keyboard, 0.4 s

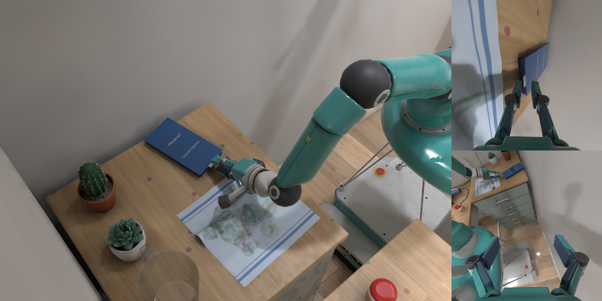R 439 743 1211, -63 64 -43, -42 19 89, 96. L -27 974 678, -63 47 62, -33 -89 33, 18. Camera 1012, -1 80 60, 100 1 0

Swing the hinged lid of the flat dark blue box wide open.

L> a8 f12 w12 q7
